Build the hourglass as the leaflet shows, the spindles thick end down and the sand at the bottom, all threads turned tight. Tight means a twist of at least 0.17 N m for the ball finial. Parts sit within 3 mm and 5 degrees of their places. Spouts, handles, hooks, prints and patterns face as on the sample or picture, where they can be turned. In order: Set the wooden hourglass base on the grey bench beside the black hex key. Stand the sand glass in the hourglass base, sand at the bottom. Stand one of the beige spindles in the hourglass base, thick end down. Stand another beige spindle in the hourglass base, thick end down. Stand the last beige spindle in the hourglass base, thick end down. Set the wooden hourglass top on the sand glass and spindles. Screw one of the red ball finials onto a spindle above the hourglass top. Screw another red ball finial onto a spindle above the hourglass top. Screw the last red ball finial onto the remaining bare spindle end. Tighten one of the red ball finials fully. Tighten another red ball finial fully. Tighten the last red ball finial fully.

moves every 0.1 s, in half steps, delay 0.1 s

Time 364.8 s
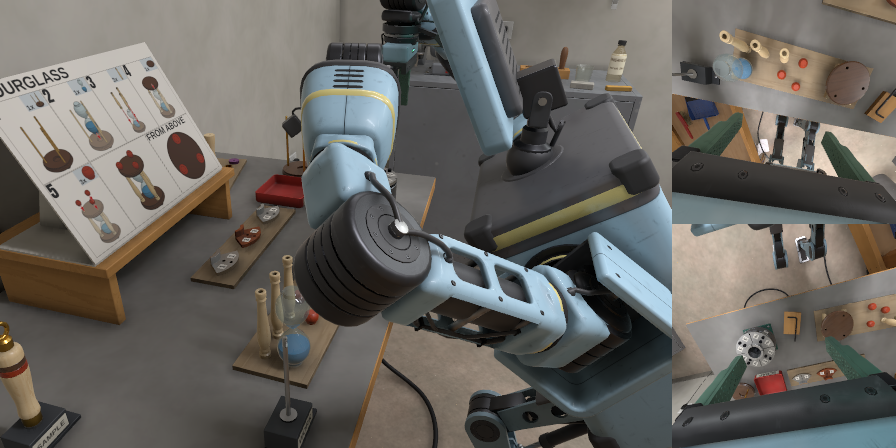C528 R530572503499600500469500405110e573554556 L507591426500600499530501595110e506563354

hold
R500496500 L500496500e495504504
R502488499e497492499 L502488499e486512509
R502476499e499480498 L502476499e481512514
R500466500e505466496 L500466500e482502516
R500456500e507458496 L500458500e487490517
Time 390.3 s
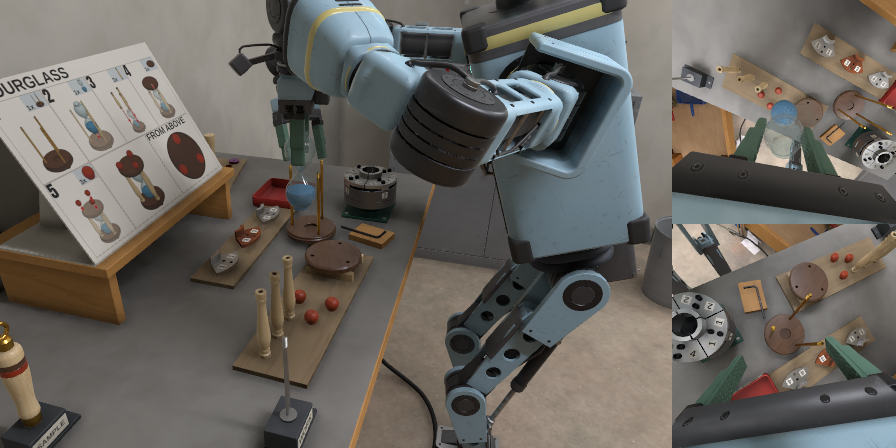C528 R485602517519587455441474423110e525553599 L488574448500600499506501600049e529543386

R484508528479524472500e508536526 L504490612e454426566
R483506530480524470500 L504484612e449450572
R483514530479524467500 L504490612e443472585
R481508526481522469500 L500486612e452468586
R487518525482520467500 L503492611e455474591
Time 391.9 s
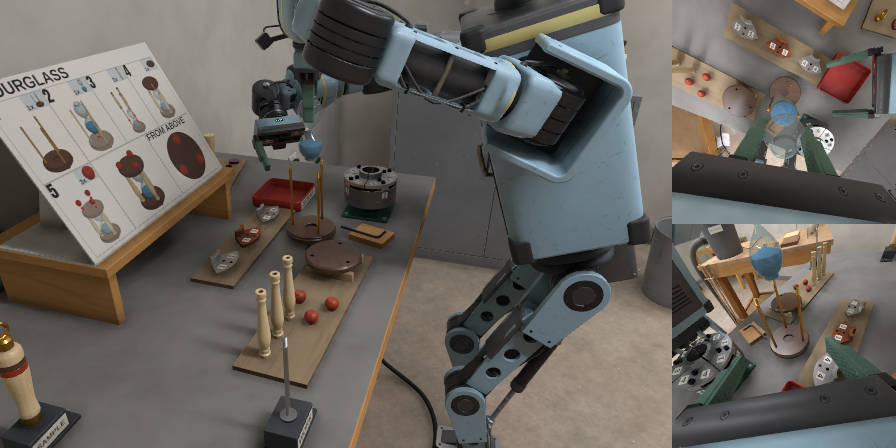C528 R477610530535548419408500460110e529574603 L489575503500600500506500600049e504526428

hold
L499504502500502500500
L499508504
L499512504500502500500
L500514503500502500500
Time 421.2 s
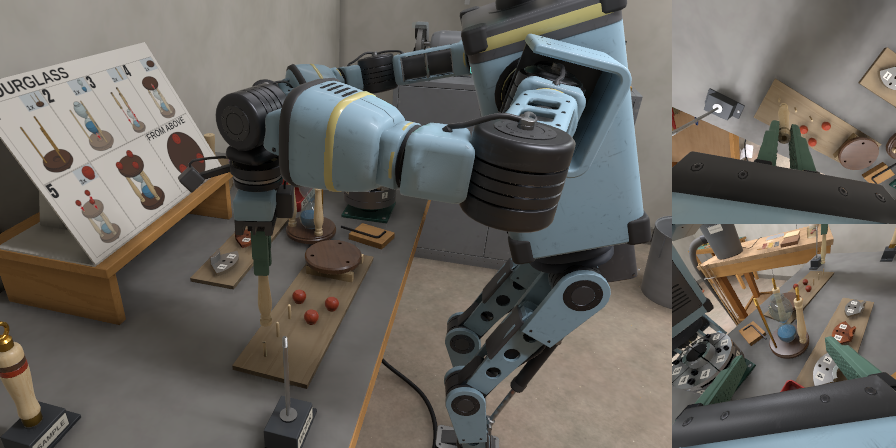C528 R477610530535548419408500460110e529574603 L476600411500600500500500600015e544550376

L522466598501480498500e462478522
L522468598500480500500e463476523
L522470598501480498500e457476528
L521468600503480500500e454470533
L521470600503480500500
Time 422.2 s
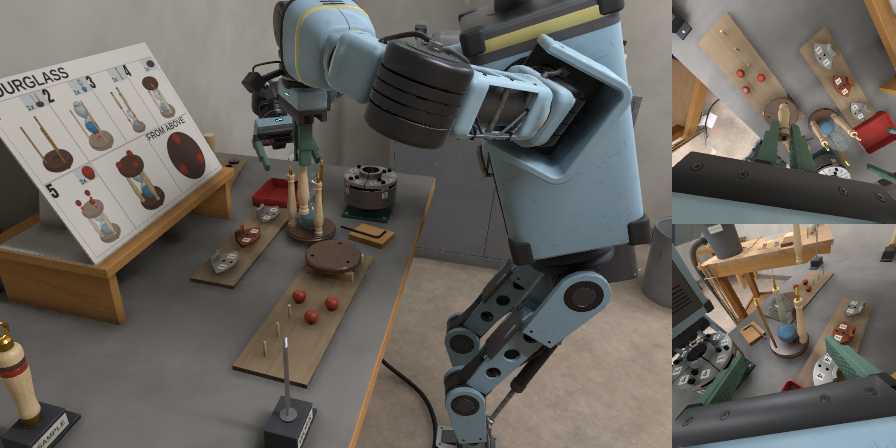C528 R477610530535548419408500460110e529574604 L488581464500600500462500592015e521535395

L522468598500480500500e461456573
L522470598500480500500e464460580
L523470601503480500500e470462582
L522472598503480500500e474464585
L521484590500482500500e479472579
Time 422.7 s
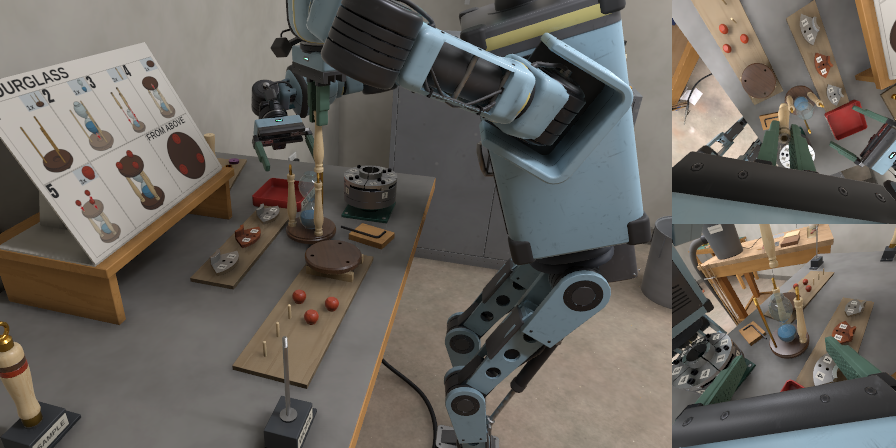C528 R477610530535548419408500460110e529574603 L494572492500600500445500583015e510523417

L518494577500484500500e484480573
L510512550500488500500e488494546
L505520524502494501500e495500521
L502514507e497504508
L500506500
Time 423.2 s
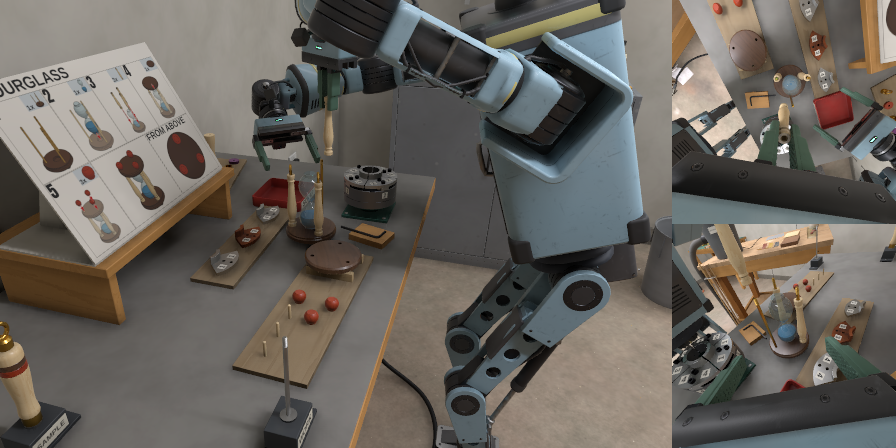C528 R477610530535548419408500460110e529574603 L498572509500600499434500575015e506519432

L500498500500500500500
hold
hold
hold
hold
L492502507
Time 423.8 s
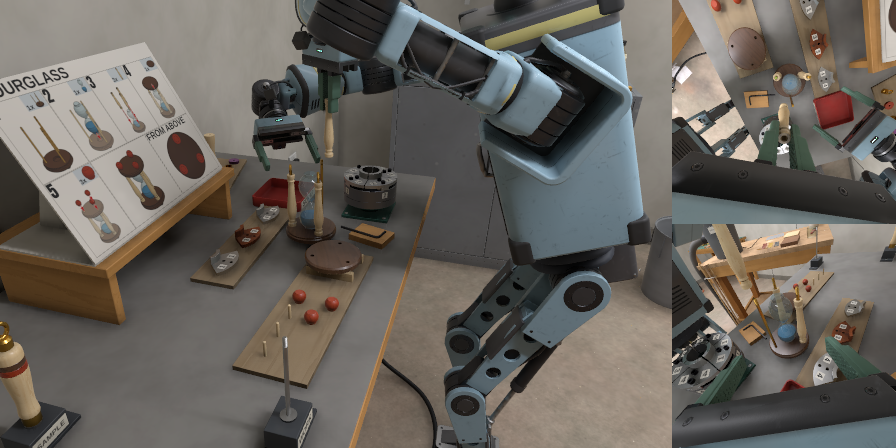C528 R477610530535548419408500460110e529574604 L498573509500600500434500575015e506519433

L486504512
L485504514
L488506513
L491506508
L495506506
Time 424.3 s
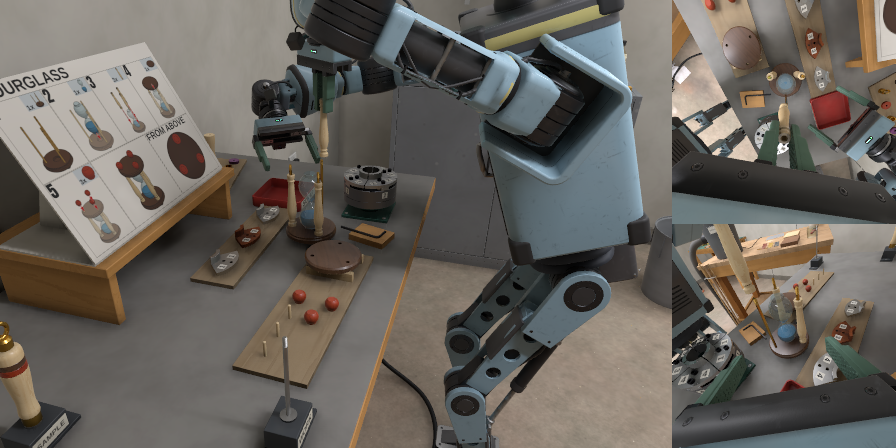C528 R477610530535548419408500460110e529574604 L495574512500600500434500575015e505520436

L498506503
L499510502
L500512500
L500514500
hold
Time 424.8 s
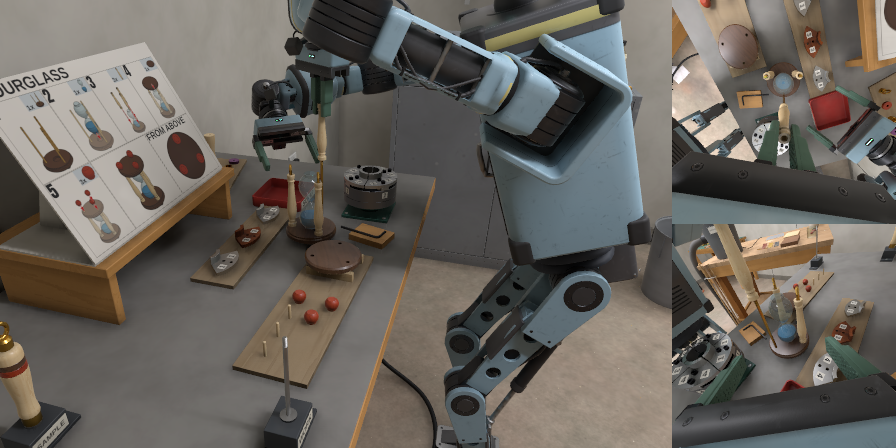C528 R477610530535548419408500460110e529574603 L494577513500600500434500575015e504521436

hold
hold
L500518500
L500538500
L500564500e491522498
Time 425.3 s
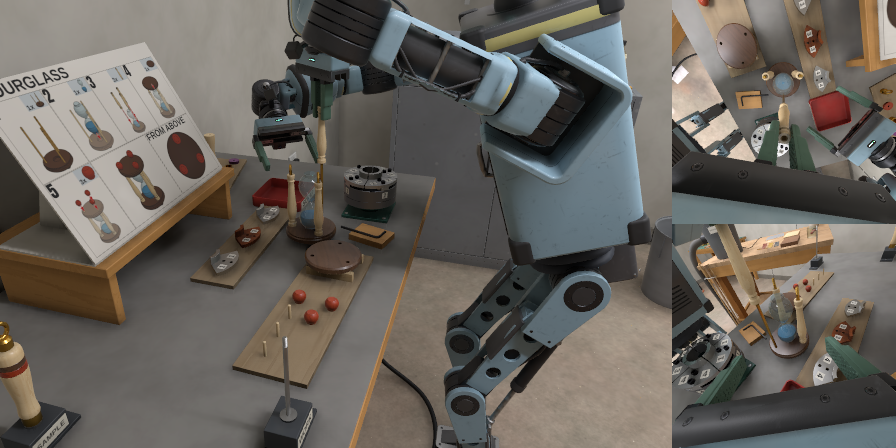C528 R477610530535548419408500460110e529574603 L494579513500600500434500575015e503523436

L498580499
L501588498
L500588500
L500580500
L500566500
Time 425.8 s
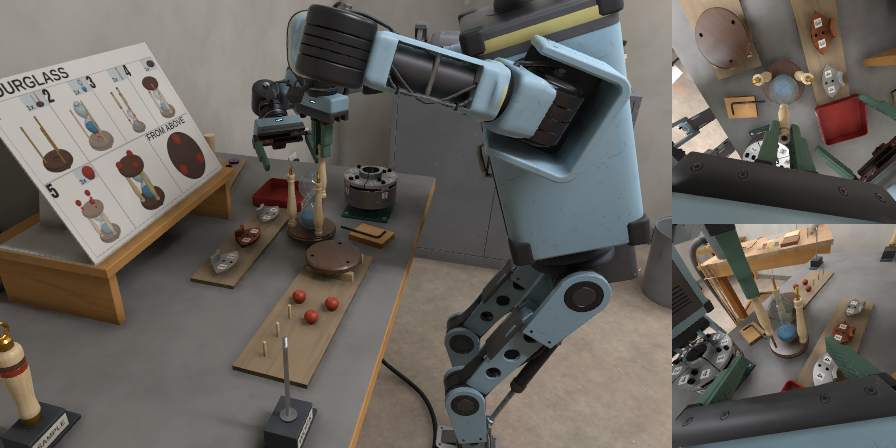C528 R477610530535548419408500460110e529575604 L494600512500600500434500575015e500532437

L500546500
L500530500500500500512
hold
hold
hold
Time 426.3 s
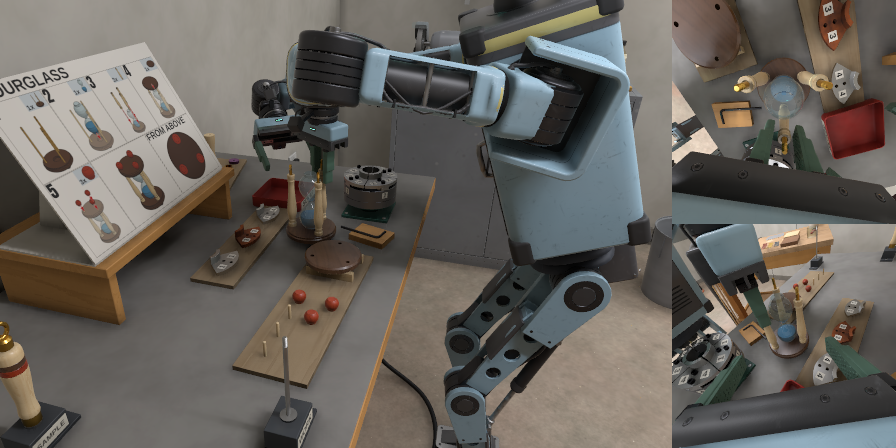C528 R477610530535548419408500460110e529575604 L494612512500600500434501575027e498538438

L500500500
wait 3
L500486500e504486498
L500468500e506476495
L500446500e508470496
L502434497500502500500e509470487
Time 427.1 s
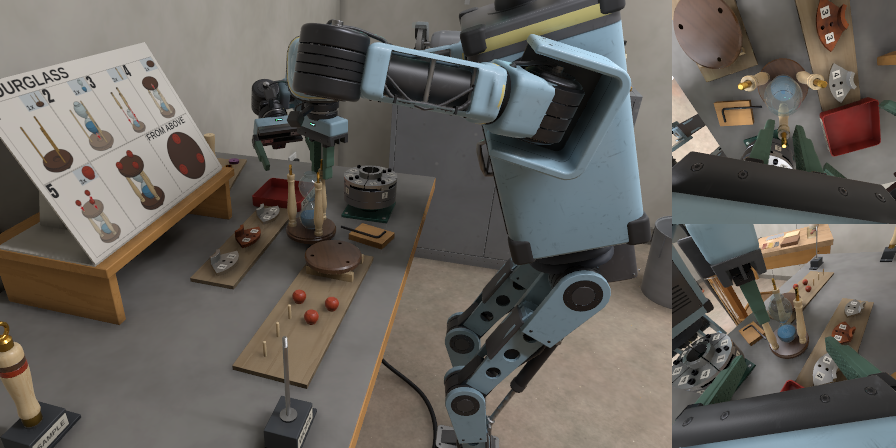C528 R477610530535548419408499460110e529574603 L494608512500600500434500575027e499535438

L503434480500510500500e513472472
L505450456500520500540e517480450
L510470426500530500540e523492425
L514482403500536500540e532502402
L517496393498538499540e539514392
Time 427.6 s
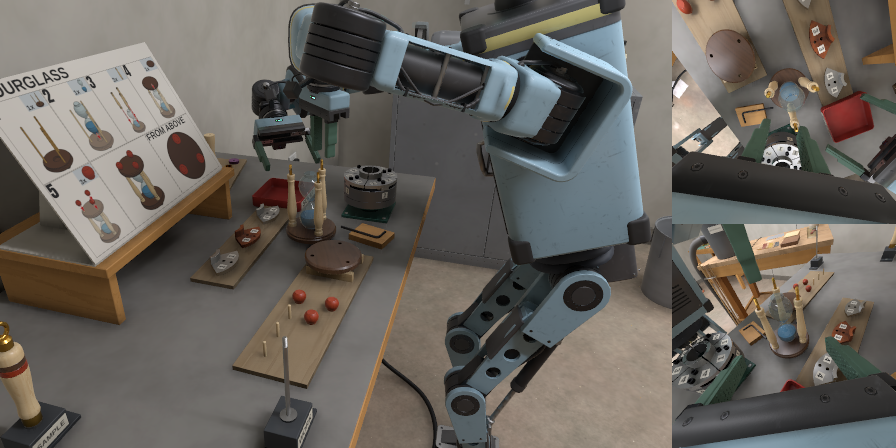C528 R477610530535548419408500460110e529574603 L496594503500600500446500584045e503530427

L517506393500538500540e547522396
L513532401497538500537e545534409
L511556414497538500500e541542424
L509580434498540499500e531546444
L506596455498538499500e519546464
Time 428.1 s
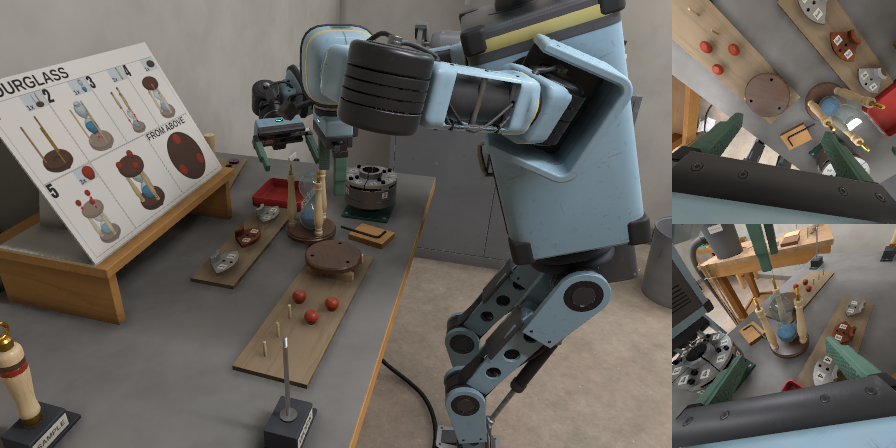C528 R477610530535548419408500460110e529574603 L500600476500600500479500598110e515537401

L505602474499536502500
L502598487499534502500
L501576496500524500500
L498548499500514500500
L500522500
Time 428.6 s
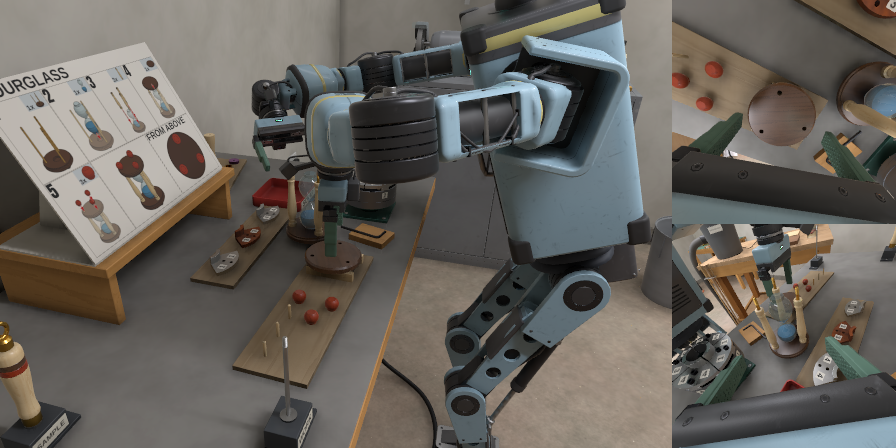C528 R477610530535548419408500460110e529574603 L501625469500600500511500599110e517549396

hold
hold
hold
hold
L500504497500486500500
L498508496500476500500
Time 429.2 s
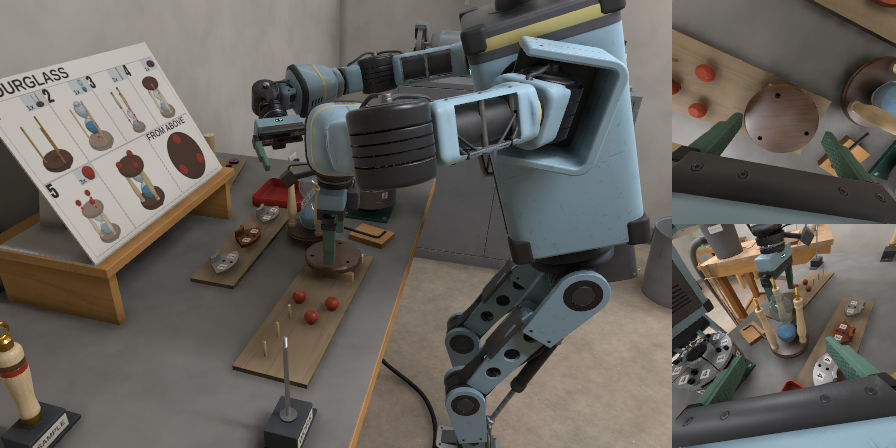C528 R477610530535548419408500460110e529574603 L501628469500600500514500599110e516551397

L498510496500478500500
L500512497500484500500
L500514497
L500518500e496498502
L500520500e495504506
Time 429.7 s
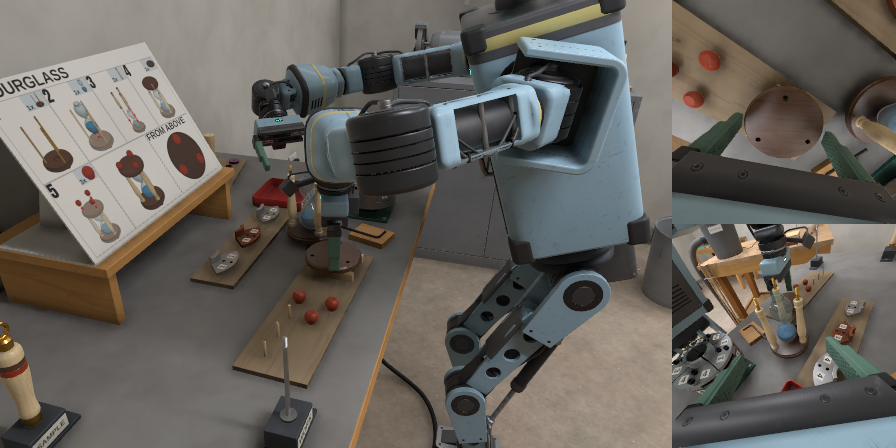C528 R477610530535548419408500460110e529574603 L501631468500600500498500600110e517552396

L500518500e498508503
L500516500
L500512500
L500506500
hold
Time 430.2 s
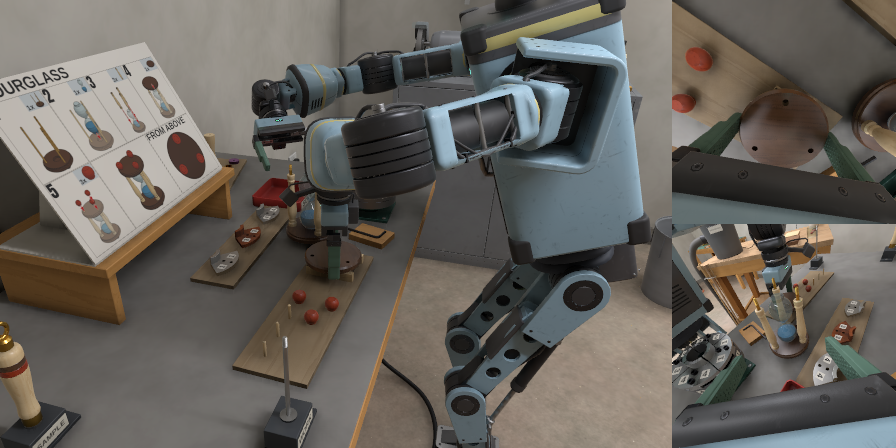C528 R477610530535548419408500460110e529574603 L501635468500600500498500600110e516554397

hold
L500500500500500500490
hold
hold
hold
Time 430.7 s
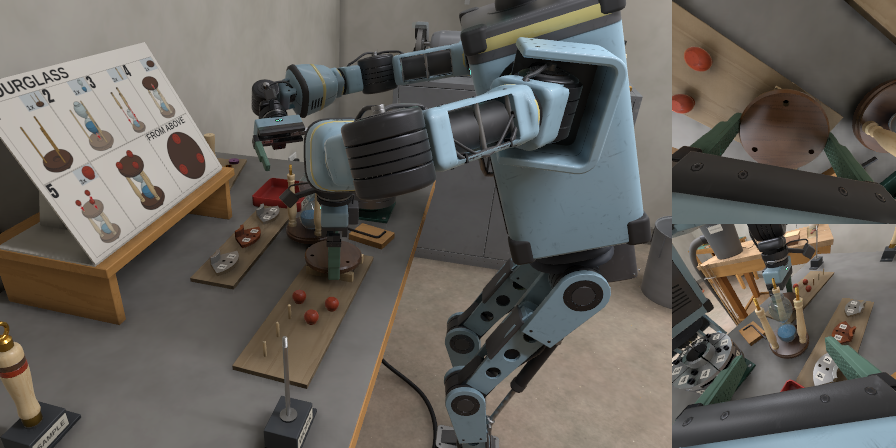C528 R477610530535548419408500460110e529574603 L501635468500600500498500600108e516554397

hold
L500500500500500500490
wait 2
L500486500
L500470500
L496444502500506500500
L488420506500512500500
L478410513500514500500
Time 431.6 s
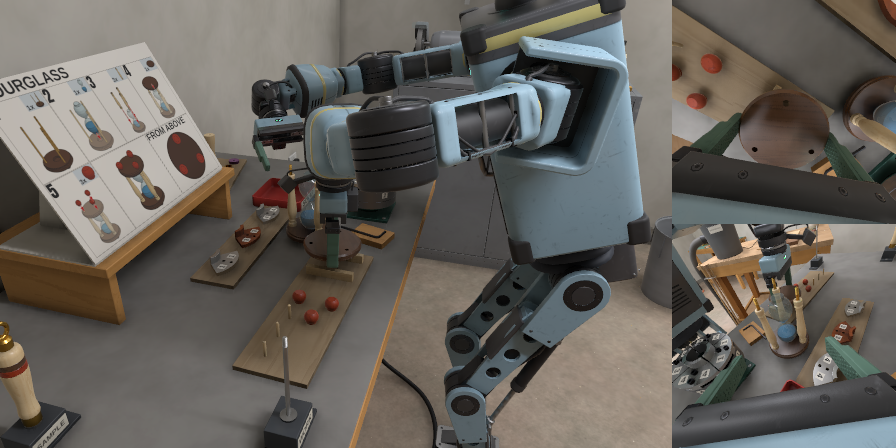C528 R477610530535548419408500460110e529574603 L500626468500600500501500600108e517551396

L467412521500514500500e491458516
L457418528500514500500e482456531
L445424534500514500500e477460538
L440432538500514500500
L437442538500514500500
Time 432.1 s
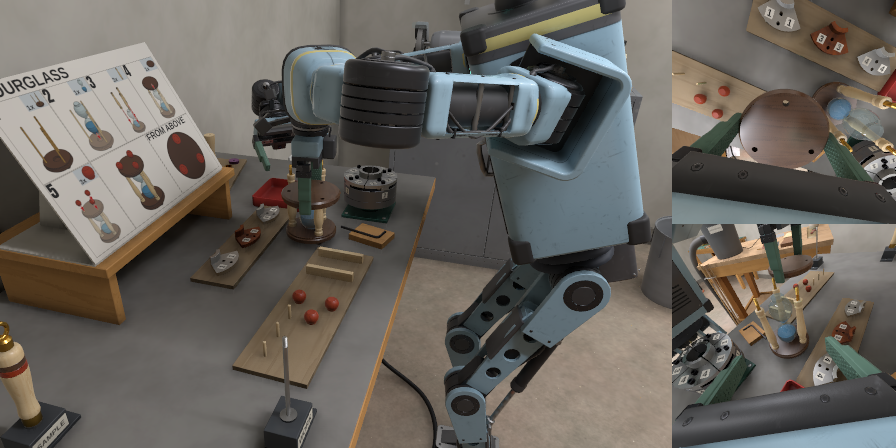C528 R477610530535548419408500460110e529574603 L489604475500600500514500599108e514540402

L441458536500512500500
L453478530500510500500
L471500519499506502500
L484512508500504503500
L494512501
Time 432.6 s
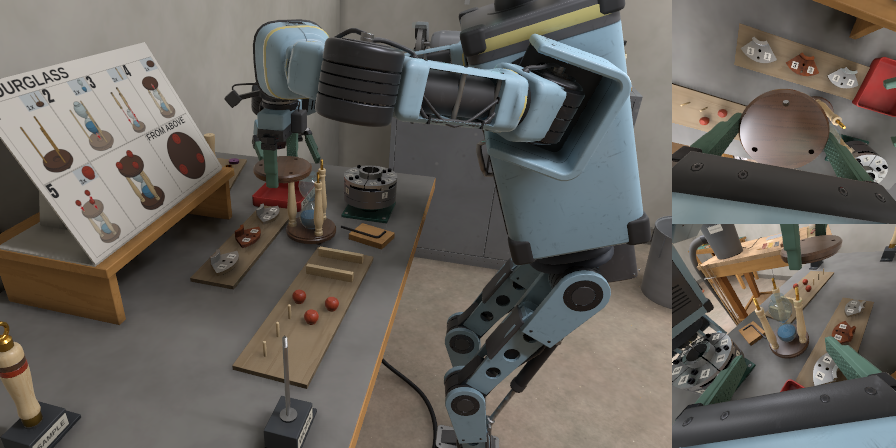C528 R477610530535548419408500460110e529574603 L476597483500600500524500597108e507537412

hold
hold
hold
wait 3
L508500513
L515500526
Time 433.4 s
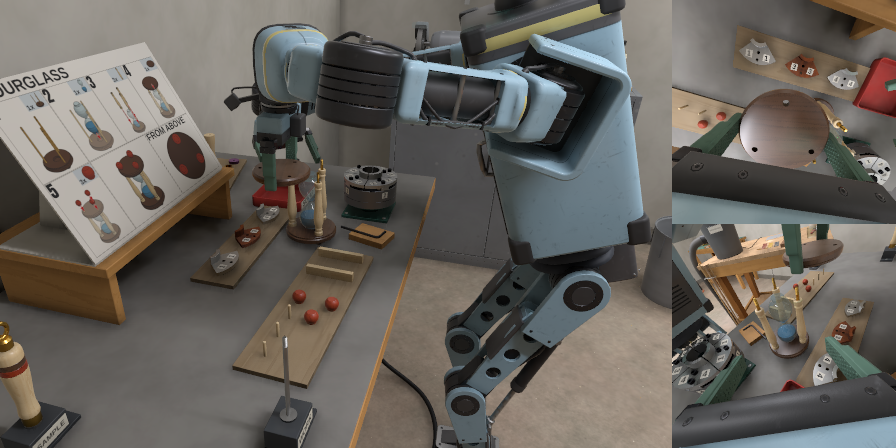C528 R477610530535548419408500460110e529574603 L476598483499600500524500597108e507538413

L523502539
L527502547e486490537
L531502553501502498500e486486539
L532502554e486492539
L530504550
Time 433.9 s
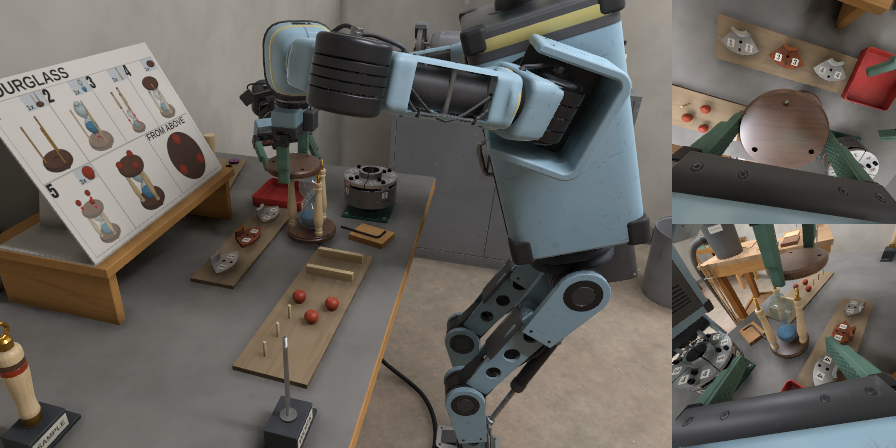C528 R477610530535548419408500460110e529574603 L482599494500600500525500597108e504536420

L525504543500500500500
L519504531
L512504521
L506504509
L502506504
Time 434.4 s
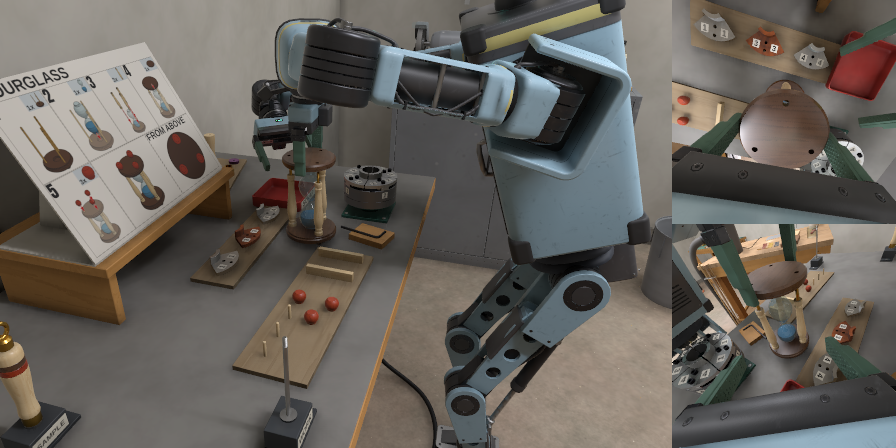C528 R477610530535548419408500460110e529574603 L488600504500600500525500597108e501535429

L500508500
L500510500
L500510500
L500510500
hold
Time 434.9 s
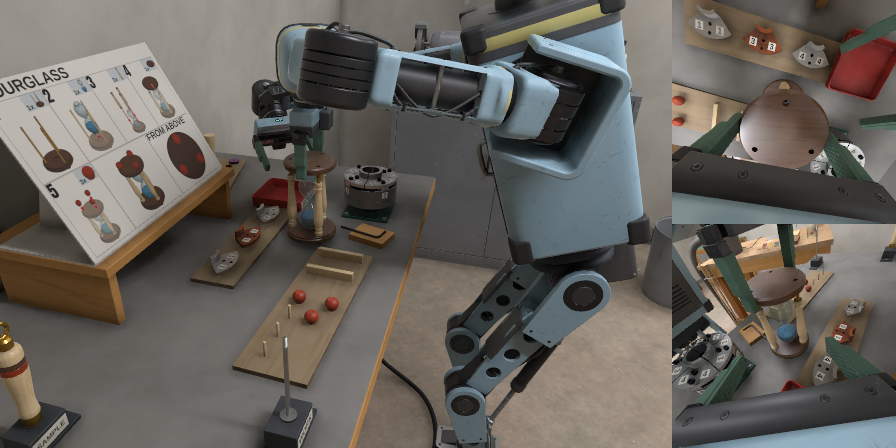C528 R477610530535548419408500460110e529574603 L489602504500600500525500597108e501537429

L500502500
hold
hold
L500508500
L500516500
L500518500
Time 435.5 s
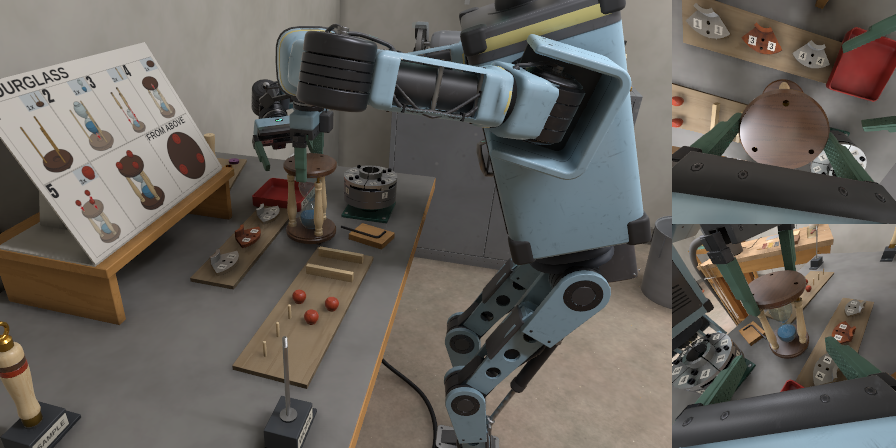C528 R477610530535548419408500460110e529574603 L489604504500600500525500597108e501537429

L500516500500500500510
L500510500
hold
hold
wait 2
L500490500
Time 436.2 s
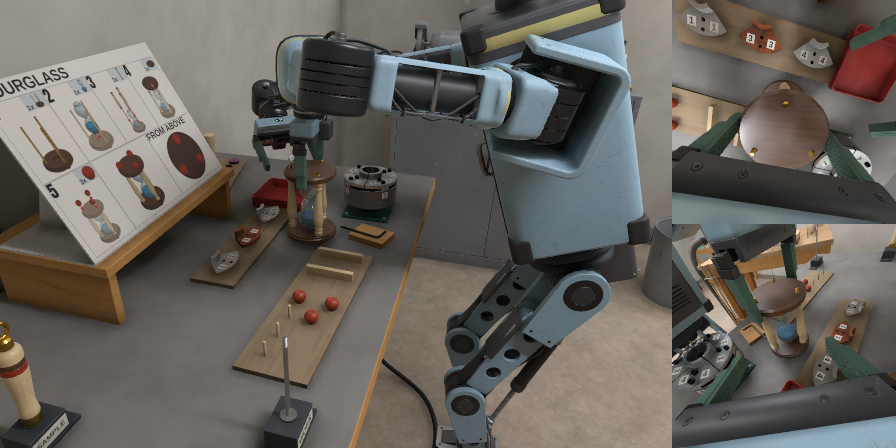C528 R477610530535548419408500460110e529574603 L489607504500600500525500597110e500539429

L500478500
L500460500
L500444497e508470496
L499440484e512466487
L499450467500500500460e516476467
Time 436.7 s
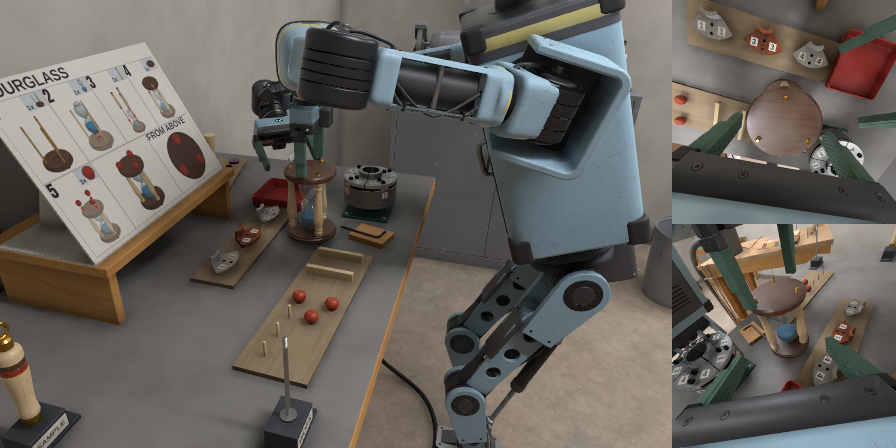C528 R477610530535548419408500460110e529574603 L488599504500600500525500597110e501535429

L497472436500500500460e524492441
L495494409500498500460e532508419
L497514396500498500460e540518408
L497528396498500499460e544526410
L495532395498500499467e549528417
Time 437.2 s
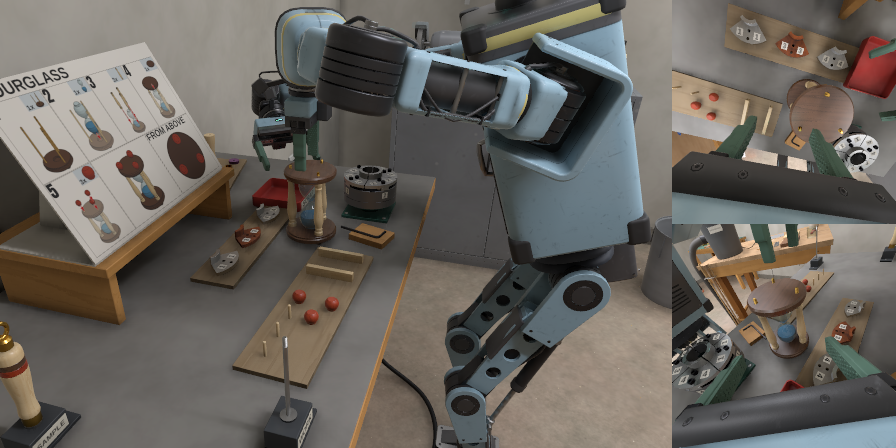C528 R477610530535548419408500460110e529574603 L488593485500600500524500597066e509534411

L494536396
L496540398
L498548402500498500500
L496556408499498502500
L497566416
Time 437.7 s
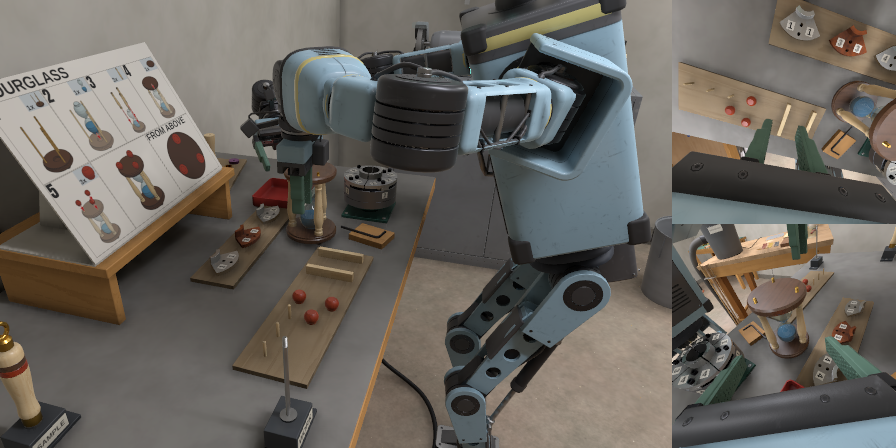C528 R477610530535548419408500460110e529574603 L487604457500600501523499597033e524544390

L497578433
L497584453500498500500
L499570474e506514495
L499546492
L500520500
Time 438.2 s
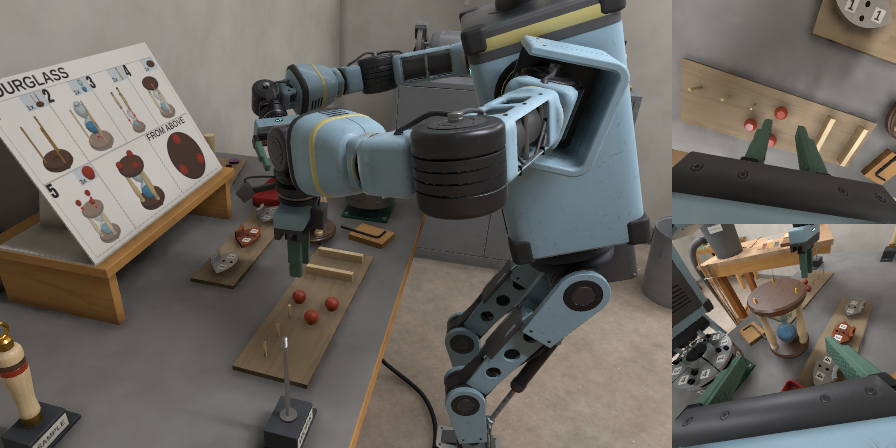C528 R477610530535548419408500460110e529574603 L486624441500600500522500597033e533551382

L502506501
hold
L500500500
hold
hold
L498508499
